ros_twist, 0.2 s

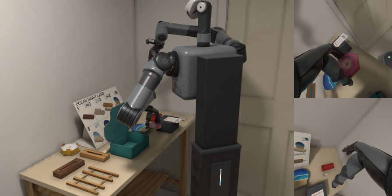R 532 100 433, 0 0 -100, 100 0 0, 96, tips 17 -13 122, 29 106 123, 6 107 125, -13 40 67. L 331 179 99, 5 1 -100, -55 83 -2, 83, tips 16 5 124, 28 -96 125, 6 -93 125, -14 -43 56. Base. Camera -1236 675 762, 92 -27 -29, -29 -96 -2

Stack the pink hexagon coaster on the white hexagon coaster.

right_twist: {linear: {x: 0.000, y: 0.000, z: 0.000}, angular: {x: 0.00, y: 0.00, z: 0.00}}
right_gripper: {position: 0.096}
right_thumb: {thumb_x: 0.000, thumb_y: 0.000, thumb_z: 0.000}
right_index: {index_x: 0.000, index_y: 0.000, index_z: 0.000}
right_middle: {middle_x: 0.000, middle_y: 0.000, middle_z: 0.000}
right_ring: {ring_x: 0.000, ring_y: 0.000, ring_z: 0.000}
left_twist: {linear: {x: 0.001, y: 0.000, z: 0.036}, angular: {x: 0.00, y: 0.00, z: 0.00}}
left_gripper: {position: 0.068}
left_thumb: {thumb_x: 0.000, thumb_y: 0.000, thumb_z: 0.000}
left_index: {index_x: 0.000, index_y: 0.000, index_z: 0.000}
left_middle: {middle_x: 0.000, middle_y: 0.000, middle_z: 0.000}
left_ring: {ring_x: 0.000, ring_y: 0.000, ring_z: 0.000}
cmd_vel: {linear: {x: 0.000, y: 0.000}, angular: {z: 0.00}}
